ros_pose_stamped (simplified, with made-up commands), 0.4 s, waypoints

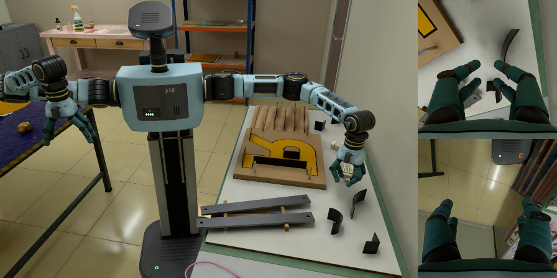R 337 -269 326, 0 0 -100, 0 100 0, 112, tips 19 -66 131, 19 66 131, -19 66 131, -19 -66 131. L 373 629 123, 0 -1 -100, 70 72 -1, 22, tips 19 19 131, 19 -19 131, -19 -19 131, -19 19 131. Base. Camera 1200 128 794, -86 4 -50, 6 100 -3
right_pose: {position: {x: 0.3365, y: -0.2690, z: 0.3260}, orientation: {x: 0.000, y: -1.000, z: 0.000, w: 0.001}}
right_gripper: {position: 0.1117}
right_thumb: {thumb_x: 0.0186, thumb_y: -0.0659, thumb_z: 0.1311}
right_index: {index_x: 0.0186, index_y: 0.0657, index_z: 0.1312}
right_middle: {middle_x: -0.0186, middle_y: 0.0657, middle_z: 0.1312}
right_ring: {ring_x: -0.0186, ring_y: -0.0657, ring_z: 0.1312}
left_pose: {position: {x: 0.3730, y: 0.6291, z: 0.1228}, orientation: {x: -0.376, y: -0.926, z: 0.004, w: 0.001}}
left_gripper: {position: 0.0216}
left_thumb: {thumb_x: 0.0186, thumb_y: 0.0186, thumb_z: 0.1309}
left_index: {index_x: 0.0186, index_y: -0.0192, index_z: 0.1312}
left_middle: {middle_x: -0.0186, middle_y: -0.0190, middle_z: 0.1314}
left_ring: {ring_x: -0.0186, ring_y: 0.0186, ring_z: 0.1310}
base: {forward: 0.0000, left: 0.0000, turn_left: 0.000}

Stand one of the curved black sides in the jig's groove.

right_pose: {position: {x: 0.3369, y: -0.2688, z: 0.3259}, orientation: {x: 0.000, y: -1.000, z: 0.000, w: 0.001}}
left_pose: {position: {x: 0.3970, y: 0.6636, z: 0.0765}, orientation: {x: -0.376, y: -0.926, z: 0.002, w: 0.001}}
left_gripper: {position: 0.0215}
left_thumb: {thumb_x: 0.0186, thumb_y: 0.0178, thumb_z: 0.1308}
left_index: {index_x: 0.0186, index_y: -0.0193, index_z: 0.1311}
left_middle: {middle_x: -0.0186, middle_y: -0.0185, middle_z: 0.1313}
left_ring: {ring_x: -0.0186, ring_y: 0.0178, ring_z: 0.1309}
base: {forward: 0.0000, left: -0.0001, turn_left: 0.000}
